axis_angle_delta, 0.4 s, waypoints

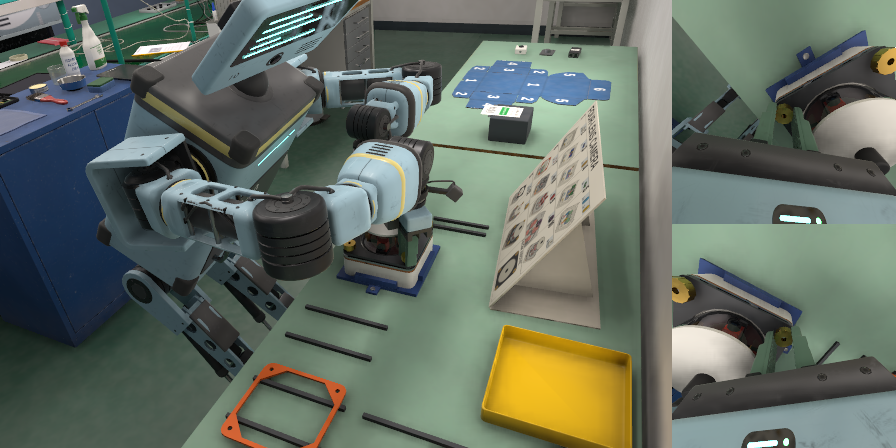R 465 -66 81, -1 0 -100, 59 -81 0, 22. L 351 68 81, 0 0 -100, 67 -74 0, 22. Base. Camera 668 -869 700, -33 77 -55, 93 35 -7

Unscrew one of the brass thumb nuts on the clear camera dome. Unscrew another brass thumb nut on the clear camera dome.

right position: 0.1 0.1 -0.1; rotation: 0.30 0.17 0.94 3.2; gripper: 3.7
left position: -0.1 0.0 0.0; rotation: -0.20 -0.13 0.97 3.2; gripper: 3.7
base: 0.0 0.0 0.0
